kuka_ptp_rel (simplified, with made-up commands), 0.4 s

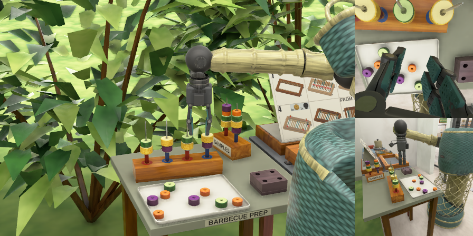R joints 105 14 90 89 105 94 -83, 720 140 201, 0 0 -100, -37 -93 0, 39. Torso joints 568. Camera -918 760 891, 89 -30 -35, -32 -95 -1

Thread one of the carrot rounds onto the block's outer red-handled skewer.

PTP_REL {A1 -1.09, A2 -4.66, A3 -0.57, A4 4.01, A5 -0.72, A6 -2.91, A7 8.21}
